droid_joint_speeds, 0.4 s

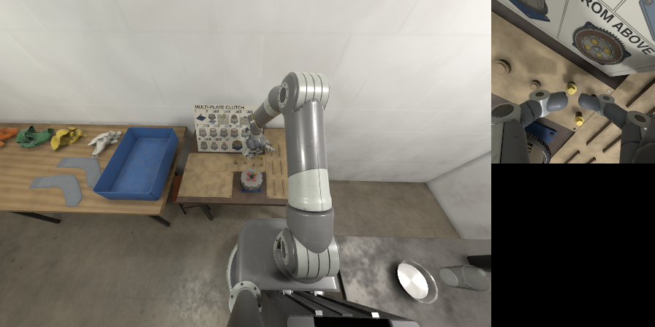R joints -3 50 11 96 -25 40 72, 620 119 43, 0 0 -100, 50 -87 0, 13, tips 0 -19 158, 30 124 157, 0 17 160, -30 122 159. Torso joints 844. Camera 10 158 874, 55 1 -84, 3 -100 0

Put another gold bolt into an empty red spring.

[-0.01, 0.07, -0.02, -0.03, 0.01, -0.05, 0.02, 0.91, 0.000, 0.000, 0.000, 0.000, 0.000, 0.000, 0.000, 0.000, 0.000, 0.000, 0.000, 0.000, 0.000]
